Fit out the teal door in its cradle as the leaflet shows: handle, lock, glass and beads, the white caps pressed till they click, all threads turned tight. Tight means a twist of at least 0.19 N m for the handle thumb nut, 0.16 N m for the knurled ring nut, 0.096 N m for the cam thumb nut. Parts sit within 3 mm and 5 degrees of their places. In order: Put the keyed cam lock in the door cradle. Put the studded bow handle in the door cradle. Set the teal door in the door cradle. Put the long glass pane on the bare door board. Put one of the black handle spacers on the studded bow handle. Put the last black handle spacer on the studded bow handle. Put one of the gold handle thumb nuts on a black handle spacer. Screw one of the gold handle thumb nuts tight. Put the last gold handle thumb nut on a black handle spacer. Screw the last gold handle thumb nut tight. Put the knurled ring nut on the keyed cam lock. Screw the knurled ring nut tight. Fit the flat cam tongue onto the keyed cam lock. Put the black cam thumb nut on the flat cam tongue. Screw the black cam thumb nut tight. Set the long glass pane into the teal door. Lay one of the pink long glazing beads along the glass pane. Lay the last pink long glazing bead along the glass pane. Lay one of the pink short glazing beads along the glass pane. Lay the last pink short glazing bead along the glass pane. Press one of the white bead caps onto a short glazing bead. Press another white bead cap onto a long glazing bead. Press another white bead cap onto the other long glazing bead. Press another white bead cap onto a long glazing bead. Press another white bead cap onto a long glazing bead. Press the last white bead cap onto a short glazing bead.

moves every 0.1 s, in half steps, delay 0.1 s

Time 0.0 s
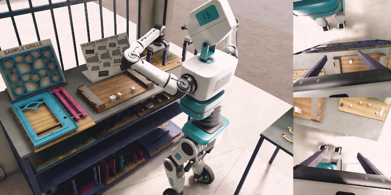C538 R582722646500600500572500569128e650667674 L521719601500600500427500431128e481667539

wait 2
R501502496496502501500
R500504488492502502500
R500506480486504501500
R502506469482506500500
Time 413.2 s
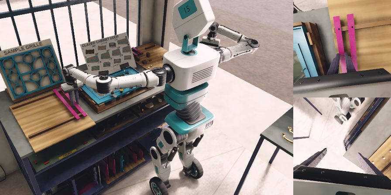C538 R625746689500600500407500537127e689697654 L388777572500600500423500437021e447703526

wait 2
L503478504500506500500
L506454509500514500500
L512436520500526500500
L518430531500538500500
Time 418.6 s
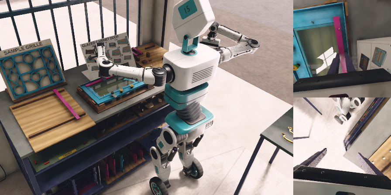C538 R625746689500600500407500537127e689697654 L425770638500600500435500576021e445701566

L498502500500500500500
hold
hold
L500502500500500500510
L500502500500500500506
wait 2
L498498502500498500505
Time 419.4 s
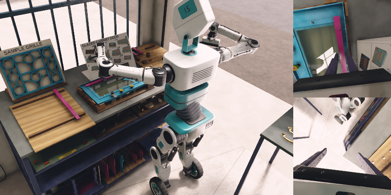C538 R625746689500600500407500537127e689697654 L425770638500600500435500576031e445701566

L495478497500494500500
L489454488500486500500e499476486
L474446460500468500500e496470468
L456454435500454500500
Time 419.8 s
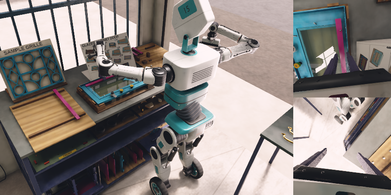C538 R625746689500600500407500537127e689697654 L424765637500600500431500573036e445699565

L442474414500446500500
L434490403500444500500
L431498398500444500500
L429500400500444498500
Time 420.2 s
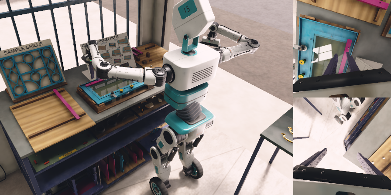C538 R625746689500600500407500537127e689697654 L412759620499600500409499541036e443696551

L429502400500442498500
L431502398498442500500e505498454
L430500396498444500500e506496460
L431500398500444500500e504498471
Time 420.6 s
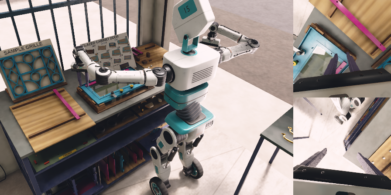C538 R625746689500600500407500537127e689697653 L397759598500600500400500499036e444697539

L431510400498444500500
L434520407498444502500
L446542423498448502500
L460558443500456500500
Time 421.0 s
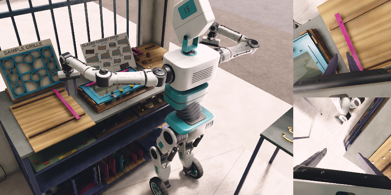C538 R625746689500600500407500537127e689698654 L382761576500600500410501457036e445698534

L475556466500472500500
L489542484498486502500
L497522496
L498508500
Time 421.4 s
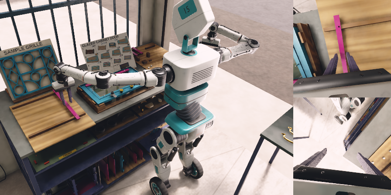C538 R625746689500600500407500537127e689698654 L377772567501600500422501437036e445702536

hold
L500500500
hold
hold
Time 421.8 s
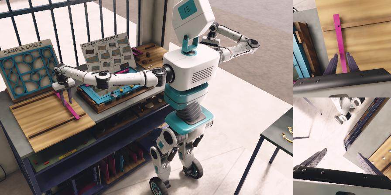C538 R625746689500600500407500537127e689698654 L376773567500600500422500437036e445702536

hold
L500516500
L500530500500500500464
L500522500
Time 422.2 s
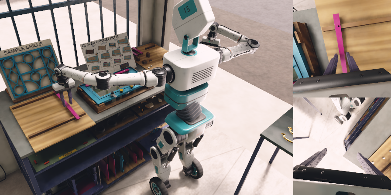C538 R625746689500600500407500537127e689698654 L376776567500600500422500437036e445703535

hold
hold
hold
hold
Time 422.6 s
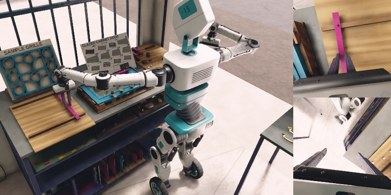C538 R625746689500600500407500537127e689698654 L376777567500600500422500437021e445703536

L500500500
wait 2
L505478503500494500500
L512452508500488500500
L525430515502476500500
L542422524502464500500
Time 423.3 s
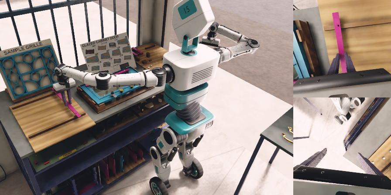C538 R625746689500600500407500537127e689698654 L377772568500600500425500434021e445702534

L565436538500456498500e509482465
L584458551500454498500e511488465
L595480556500454498500e510496469
L602494559502454498500e508500478
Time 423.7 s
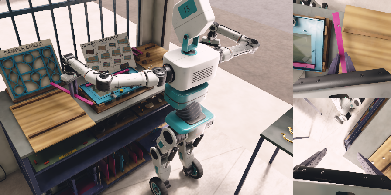C538 R625746689500600500407500537127e689697653 L390759576499600500449499414021e447698526

L602500561502454498500
L602502561501454496500
L604502563501454496500
L604500563502454498500
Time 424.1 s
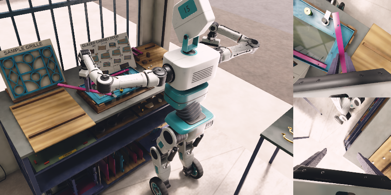C538 R625746689500600500407500537127e689697653 L412758588499600500482500402021e448699523

L604500563502454498500
L602500563502454498500
L602502563502454498500e489488545
L602502563502454498500
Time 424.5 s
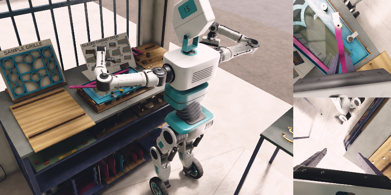C538 R625746689500600500407500537127e689697654 L434758602499600500518500402021e447698528

L602500561502454498500
L600502560500456498500
L588508552500460498500
L569518541502466498500e498492553
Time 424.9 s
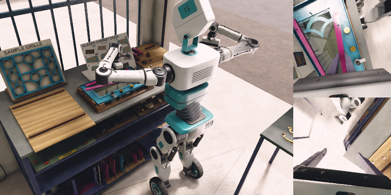C538 R625746689500600500407500537127e689697653 L456758615499600500550500413021e444696541

Re500502500 L542528526502478498500e498502531
L518530511502490500500e498510513
L505520503500496500500e498506500
hold
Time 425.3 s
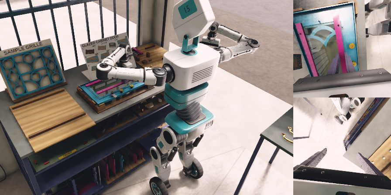C538 R625746689500600500407500537127e689697653 L466763621500600500564500423021e443696550

L500498500500500500500
L500498500
hold
hold
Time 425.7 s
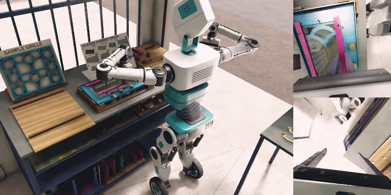C538 R625746689500600500407500537127e689697654 L466764621500600500565500424021e443697550

hold
L502500498
L503500493
L504500491
L506500491
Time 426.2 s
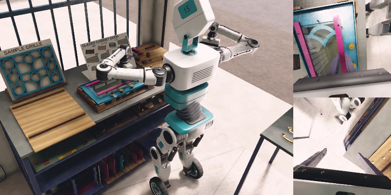C538 R625746689500600500407500537127e689697654 L467765621500600500565500424021e443697549

L506502491
L506504491
L505504493
L502504498
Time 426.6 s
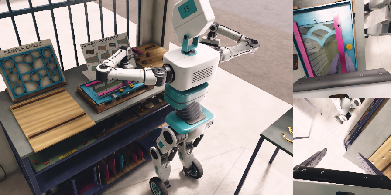C538 R625746689500600500407500537127e689697654 L468765619500600500565500424021e443697547

L500506500
L500508500500502500500
L500508500
L500508500
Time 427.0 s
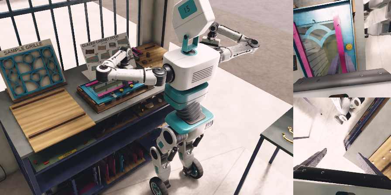C538 R625746689500600500407500537127e689697654 L468767618500600500564500423021e443698547

L500510500
L500510500
L500508500
L500508500
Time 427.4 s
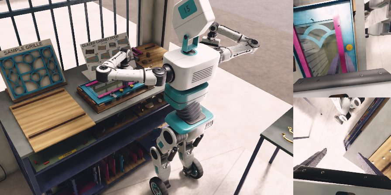C538 R625746689500600500407500537127e689697654 L468769618500600500564500423021e443699547

L500508500
hold
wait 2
L502502498
hold
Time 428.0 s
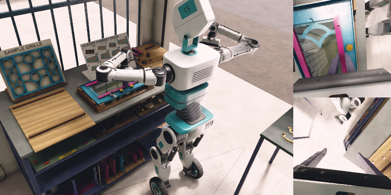C538 R625746689500600500407500537127e689697654 L468770618500600500564500423021e443699548

hold
L502502500500500498510
L502502500500500498506
hold
hold
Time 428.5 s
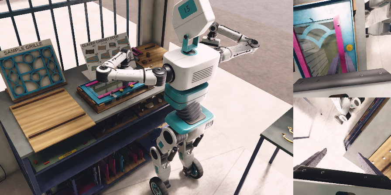C538 R625746689500600500407500537127e689697654 L468770618500600500564500423021e443699548

L500498498
L499480494
L496458489500502500500
L493438475500508500500
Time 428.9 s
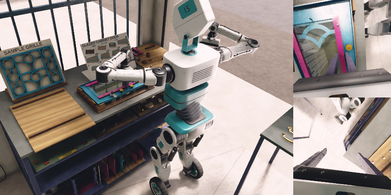C538 R625746689500600500407500537127e689697654 L468769618501600500564500423027e443699547

L488428460500512500500
L481436435500514500500
L474452413500516500500
L472468400498516500500
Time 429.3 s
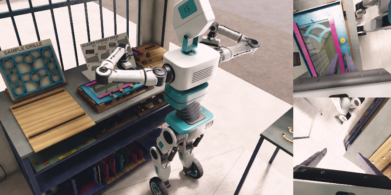C538 R625746689500600500407500537127e689697654 L466755609500600501558501418027e445696536

L471478396498516500500
L471484396498516500500
L471484398498516500500
L473486407498514500500
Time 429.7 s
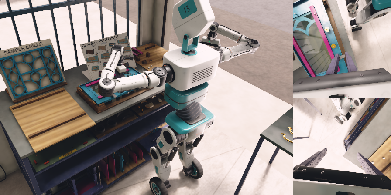C538 R625746689500600500407500537127e689697653 L460749587500600501547501412027e453699513

L476488423498510500500e545522442
L483492444496508501500e531520463
L488494462e518514480
L494498481498502498500
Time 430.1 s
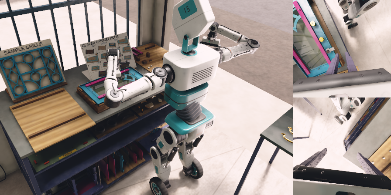C538 R625746689500600500407500537127e689698654 L455746570500600501540501408027e463704499

hold
hold
L500500500
hold
